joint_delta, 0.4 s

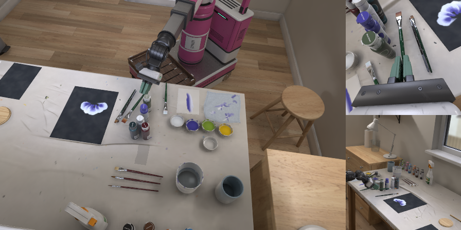R joints -33 91 82 148 -7 -40 -169, 714 483 55, 69 35 -63, 43 -90 -2, 5. Camera 1020 1023 819, -37 -40 -84, -79 61 6

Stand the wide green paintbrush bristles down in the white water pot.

R501573515513564369591495
